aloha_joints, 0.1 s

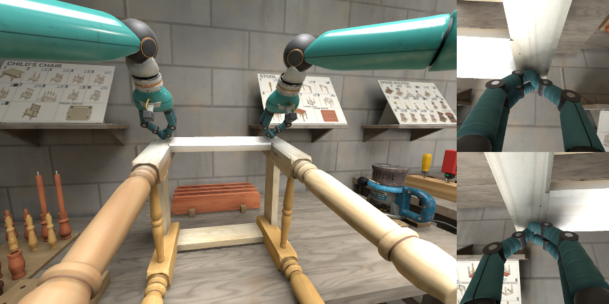R joints 86 62 -58 82 59 -71 -43, 690 -298 1071, 66 -9 -75, 11 99 -3, 0, tips 0 -7 144, 12 1 144, -12 5 146. L joints 94 26 -52 58 49 -73 -49, 727 38 1071, 66 -7 -75, 12 99 0, 0, tips 0 5 144, 12 -2 144, -12 -3 146. Torso joints 474. Base. Head -15 8. Camera 195 -23 1086, 96 -25 -14, -25 -97 0
[1.645, 0.459, -0.910, 1.010, 0.849, -1.279, -0.847, 0.00, 0.000, 0.005, 0.144, 0.012, -0.002, 0.144, -0.012, -0.003, 0.146, 1.497, 1.076, -1.016, 1.425, 1.037, -1.241, -0.746, 0.00, 0.000, -0.007, 0.144, 0.012, 0.001, 0.144, -0.012, 0.005, 0.146, 0.474, 0.000, 0.000, 0.000, -0.257, 0.146]

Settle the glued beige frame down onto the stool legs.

[1.650, 0.457, -0.910, 1.002, 0.848, -1.279, -0.851, 0.03, 0.000, 0.016, 0.146, 0.012, -0.016, 0.148, -0.012, -0.014, 0.148, 1.503, 1.073, -1.016, 1.417, 1.038, -1.242, -0.750, 0.06, 0.000, -0.019, 0.146, 0.012, 0.017, 0.149, -0.012, 0.015, 0.148, 0.473, 0.000, 0.000, 0.000, -0.256, 0.147]
